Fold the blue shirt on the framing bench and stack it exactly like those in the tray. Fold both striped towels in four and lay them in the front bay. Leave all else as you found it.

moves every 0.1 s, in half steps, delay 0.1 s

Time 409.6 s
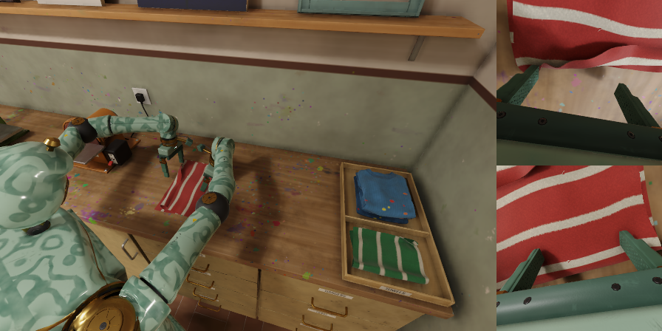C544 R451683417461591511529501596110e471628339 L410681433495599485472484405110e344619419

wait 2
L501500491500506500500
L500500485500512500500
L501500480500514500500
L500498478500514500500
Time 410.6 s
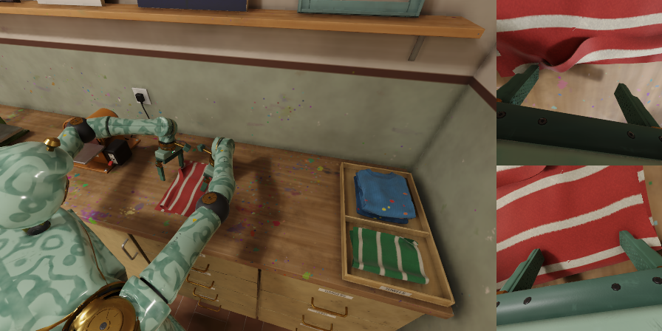C544 R451683417461591511529501596110e471628339 L409681426493599486455484412110e343619419

L482500462500522500500
L484500461498516501500
L485500463498512501500
L486500465498510501500
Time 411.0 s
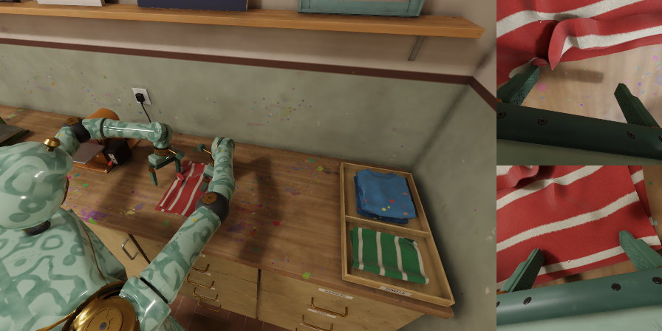C544 R451683417461591511529501596110e471628339 L406681419491599488442485420110e339619419

L486500465500510500500
L486500467500510500500
L491500478500508500500
hold
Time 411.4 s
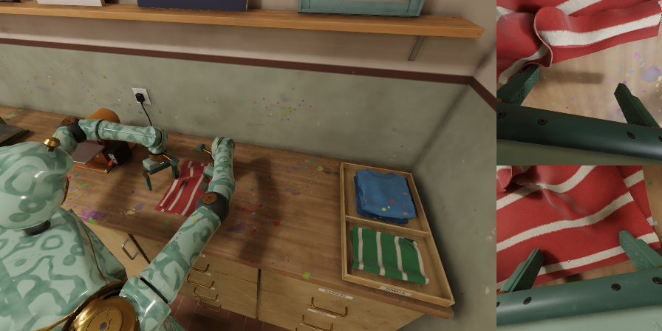C544 R451683417461591511529500596110e471628339 L402681411490599488436485425110e336619419

hold
hold
L495472504
L495452509
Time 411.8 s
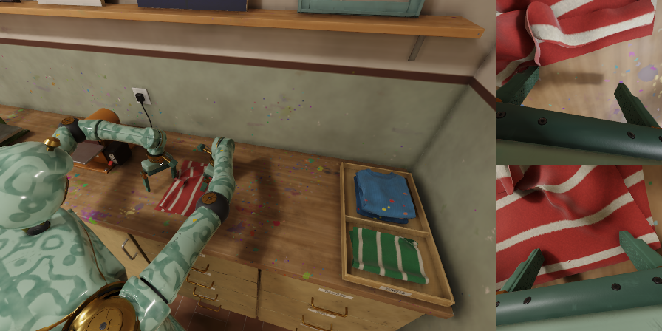C544 R451683417461591511529501596110e471628339 L402681410490599488434484426110e336619419

L510462520500494500500
L530492531498490501500
L542506539498488501500
L541510537500488500500
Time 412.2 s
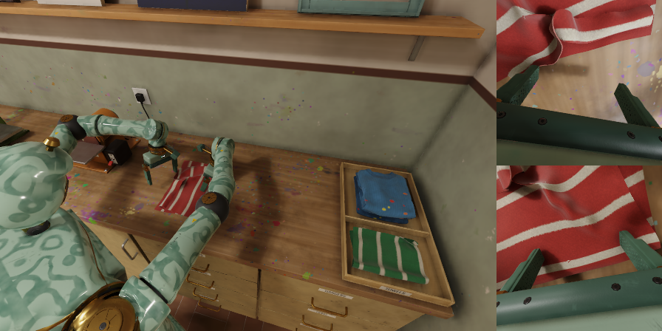C544 R451683417461591511529501596110e471628339 L405675415490599487438484423110e338615419

L528512525502492499500
L513516512502496499500
L506518504502496499500
L503518503500496500500
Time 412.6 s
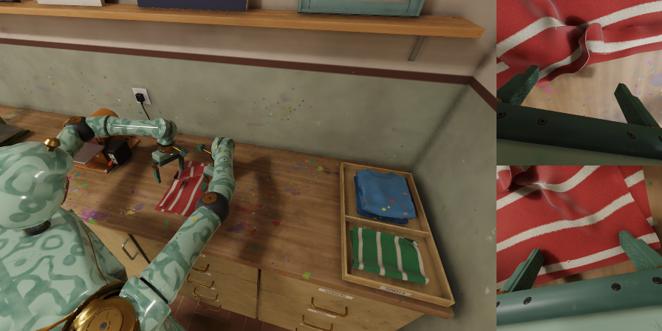C544 R451683417461591511529500596110e471628339 L410678420491599487442484420110e344617419

L503518503500496500500
L503516503
L503510512500502500500
L501504523500508500500
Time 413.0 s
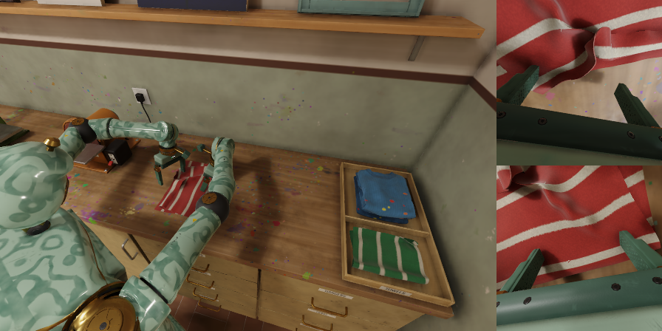C544 R451683417461591511529500596110e471628339 L411682420491599487444484419110e345619419

L500500530500510500500
L498500531502510499500
L498500531502510499500
L498500531500508500500
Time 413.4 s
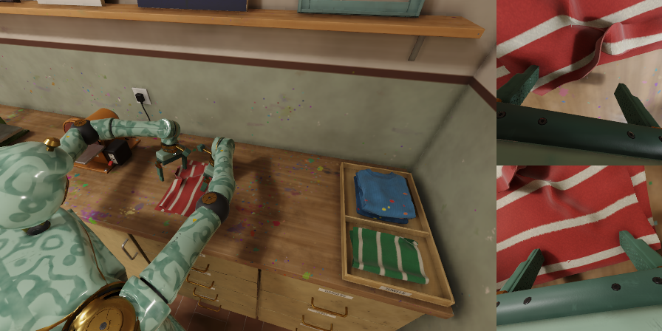C544 R451683417461591511529500596110e471628339 L411682427490599488438484423110e346620419

L501498530500508500500
L503498529500510500500
L503500529502510499500
L502500527502510499500
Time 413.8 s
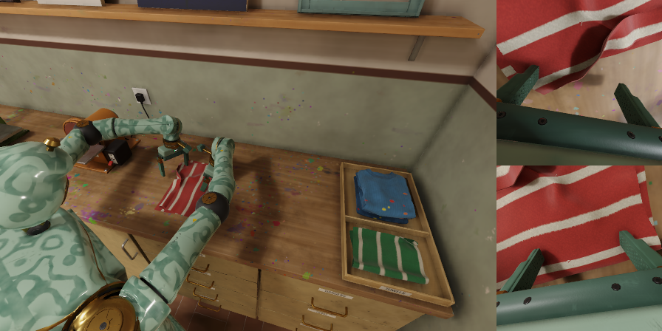C544 R451683417461591511529500596110e471628339 L411682432489599488434484427110e348621419

L505500528500510500500e516498498
L505500528500508500500
hold
L500500506502502499500
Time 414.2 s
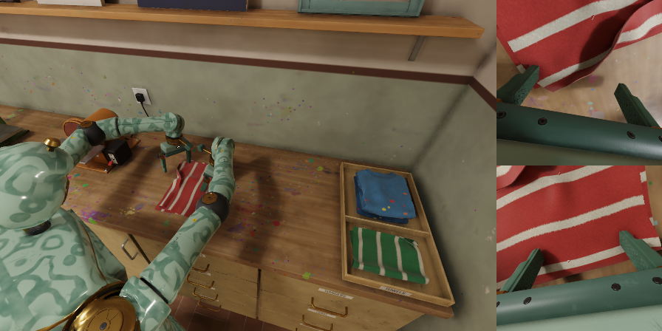C544 R451683417461591511529501596110e471628339 L412682439488599489429484432110e351622419

hold
hold
hold
R499480498 L500464489499490498500
R501458491 L503434477501480497500
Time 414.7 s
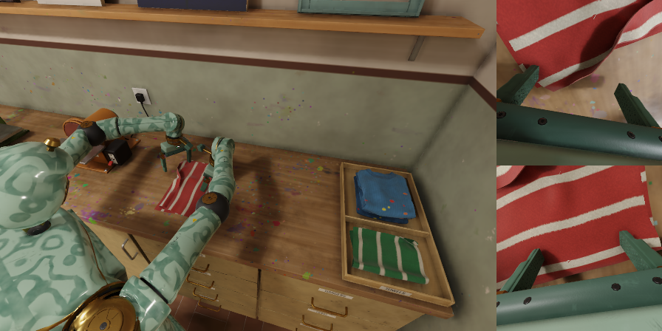C544 R451683417461591511529501596110e471628339 L412682439489599489428484432110e351622419

R498458473503500501500 L511440454504474494500
R493480456502500504500 L520472433504474494500
R491494447502500506500 L526492427504472494500
R491496445500500506500 L528496426503472492500
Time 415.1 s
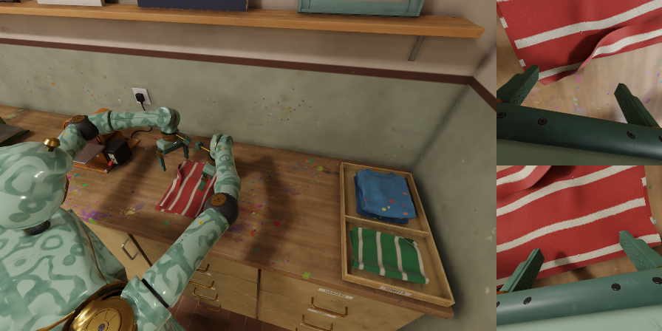C544 R451676412460591512529500596110e480625334 L414672431494599490440489421110e347615418

R490494444500500506500 L525494425503472492500
R488496444500498506500 L523496424503474492500
R489502446 L516508424504476494500
R490510450 L510520425505480496500
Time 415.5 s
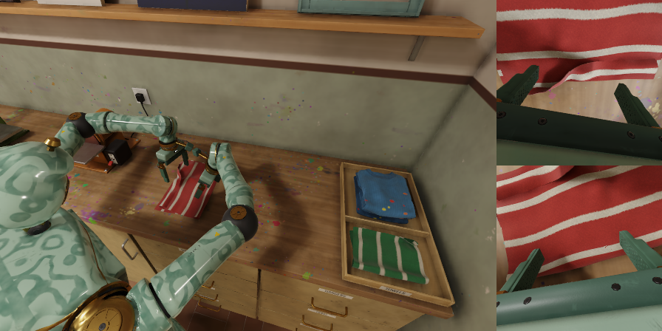C544 R449676401457589513529500596110e491625325 L420671415501600493456495410110e347612418

R488514451 L506526424506480498500
R490514454 L506526430506482498500
R494514470 L503524455502488499500
R495514489 L499524483
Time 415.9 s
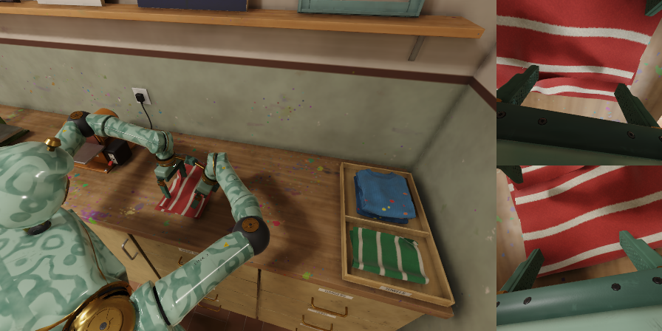C544 R447678392457589513528500596110e498627317 L422675402504600498469499405110e350611417

R497516499 L497524499
R498514501 L498522501
R498514501 L500520500
R498512501 L499520498
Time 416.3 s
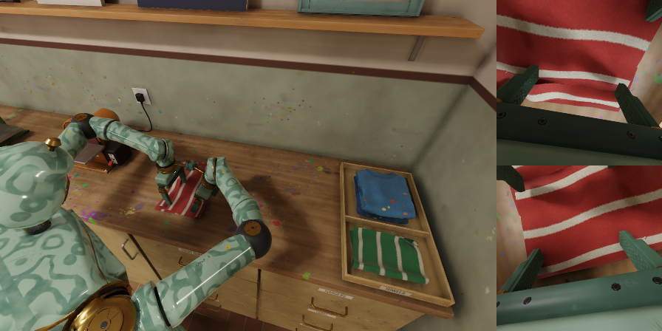C544 R446681390457589513528500596110e498629317 L422681398505600498472499404110e351613418

R498508501 L499514498
hold
hold
hold
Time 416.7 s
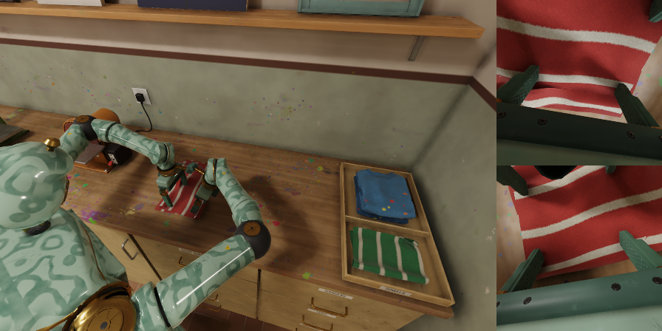C544 R446683390456589512528501596110e498629317 L422684398505600498472499404110e351615418

L493500503
L483500507
L477500507
L478500505
L481500506
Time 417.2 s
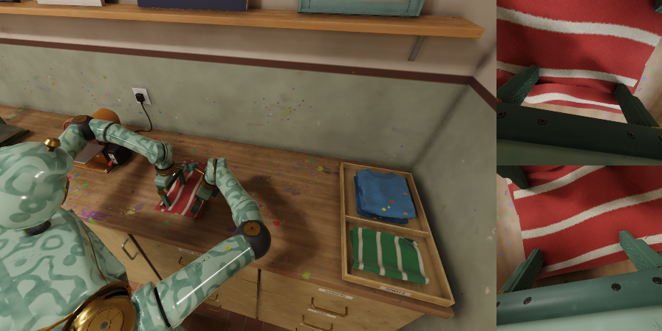C544 R446683390456589512528501596110e498629317 L419684399505600498472499404110e348616418

L481500506
L481498506
L481498506
L481500506
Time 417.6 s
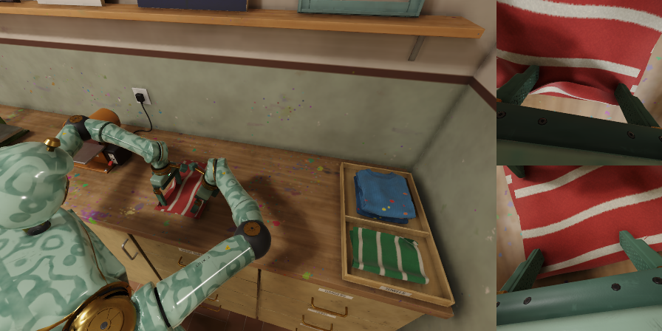C544 R446683390456589512528501596110e498629317 L415684400505600498472499404110e344616419

L481500506
L483500505
L483500507
L489500505
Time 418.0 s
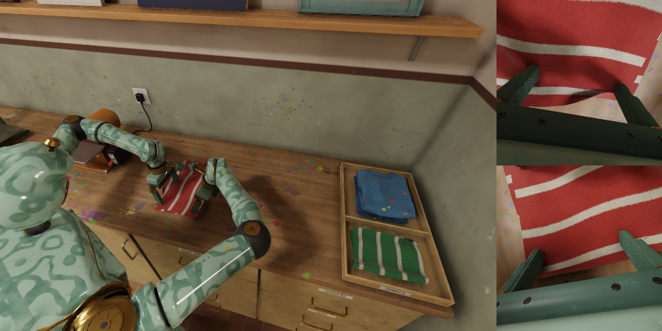C544 R446683390456589512528501596110e498629317 L412684401505600498472499404110e340616419

hold
hold
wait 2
L492498501
L483498505
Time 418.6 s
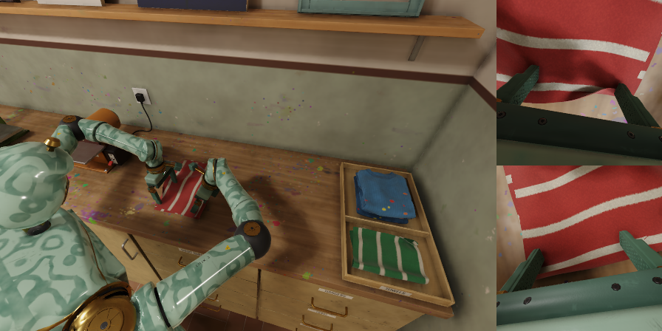C544 R446683390456589512528501596110e498629317 L410684402505600498472499404110e338616419

L479500507
L479500507
L478500505
L479500507
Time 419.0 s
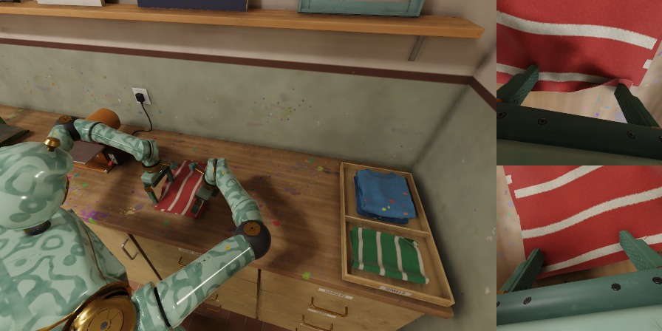C544 R446683390456589512528501596110e498629317 L406684403505600498472499404110e334616419

L481500506
L481500506
L481498506
L480496504500500500493
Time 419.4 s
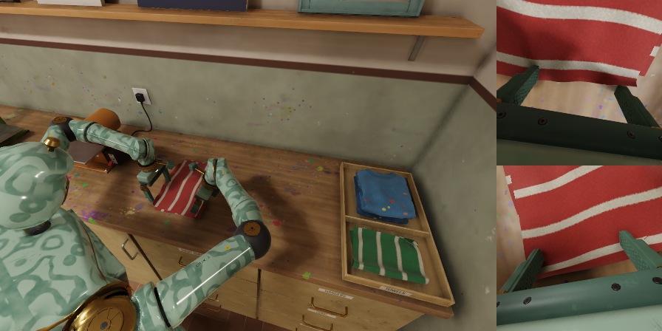C544 R446683390456589512528501596110e498629317 L402684404505600498472499404110e330617418

L481482501
L484466498500500500497
L486456497
L487456495
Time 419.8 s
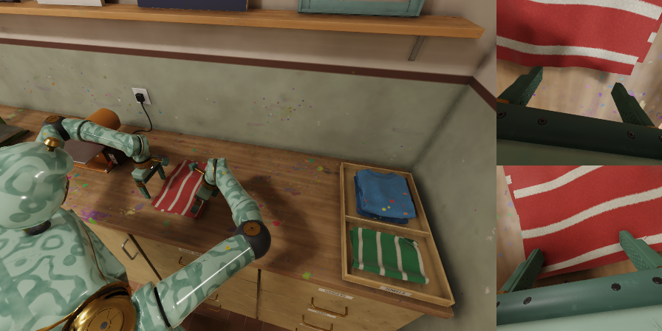C544 R446683390456589512528501596110e498629317 L398681404505600498472500404100e325615418

L490472496
hold
L500500500
hold
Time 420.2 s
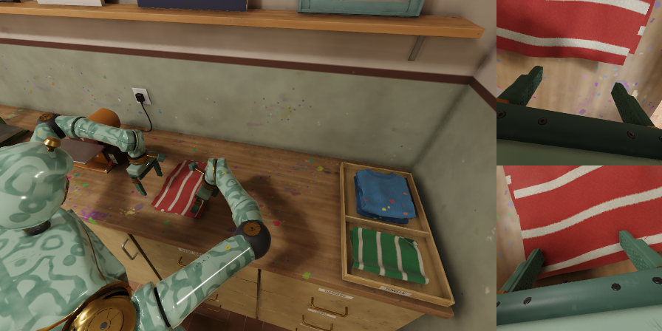C544 R446683390456589512528501596110e498629317 L396675404505600498472500404100e323612417

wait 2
R500504500
R504502498
R509502496
R513504495
R515504494
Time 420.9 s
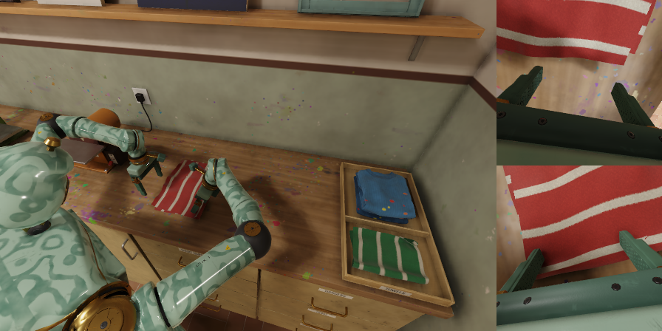C544 R447683390456589512528501596110e498629317 L397675404505600498472499404100e323612417

R513504495
R513504495
R515504494
R515504494
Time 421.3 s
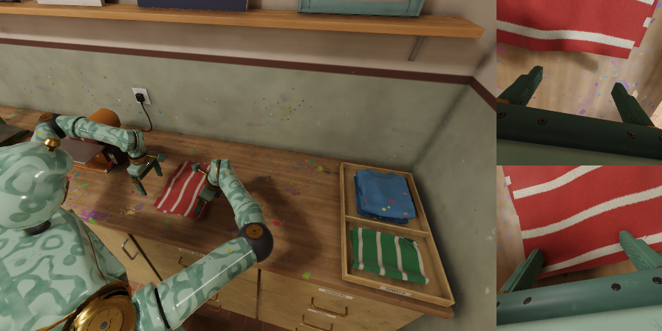C544 R449683389456589512528501596110e499629315 L397675404505600498472499404100e323612417

hold
hold
hold
R501486497 L513494488499504498495e509490501
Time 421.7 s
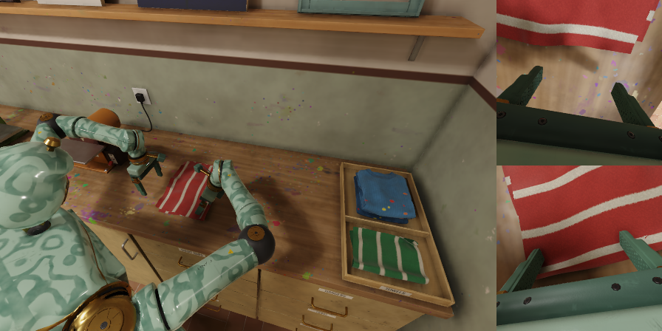C544 R451683388456589512528501596110e500629314 L397675404505600498472499404100e323612417

R502468495502502499490 L526490479500508496490
R500458485500506496500 L531486470501512497500
R499464472499512492488 L530486468499514498490
R500476452495516489500 L534492462499516498500
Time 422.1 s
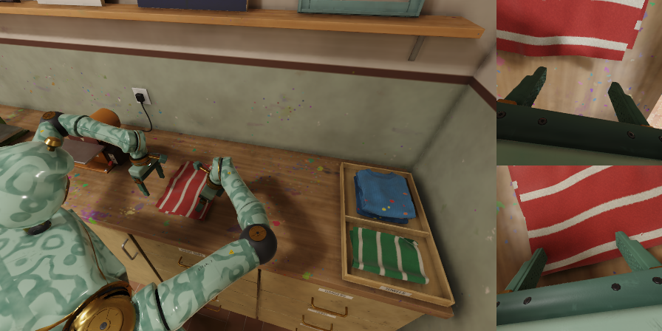C544 R451678387457589514530500595100e501626313 L401673400506600498467500406090e327610417

R502488436495518487488 L542500455501516497490
R504494427494518485500 L546502449501516497500
R504494427494518485487 L545502447500514496490
R504494427494518485500 L543502448500514496500
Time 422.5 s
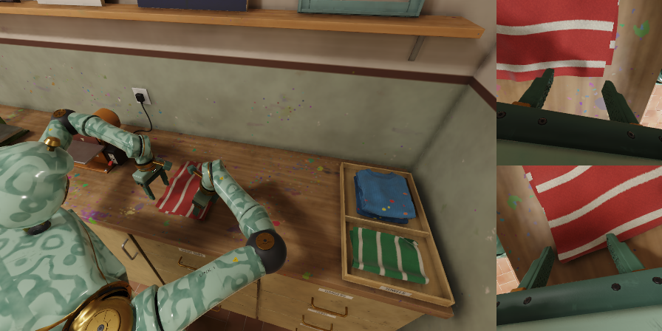C544 R452674375468593516542499591076e506621305 L409673391507600497456501410070e338609418

R504494427494518485488 L543502448500516496490
R506494424494518485500 L546502449501516497500
R503494429495518487500 L541502453501516497500
R503498455494512492500 L526502470
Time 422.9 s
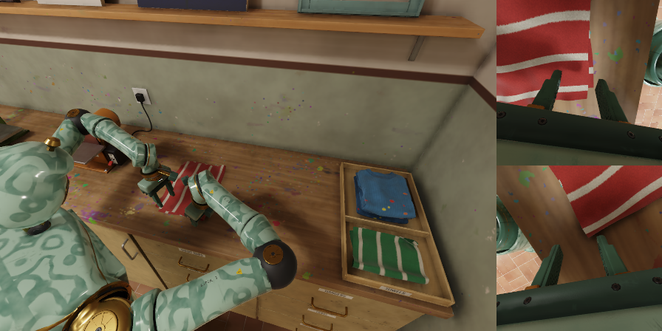C544 R453673360480597516554497584051e509617296 L419673381509600497447502415050e351608417

R499498483 L510500487
L500500500499500498500
hold
R500500500 B500499501
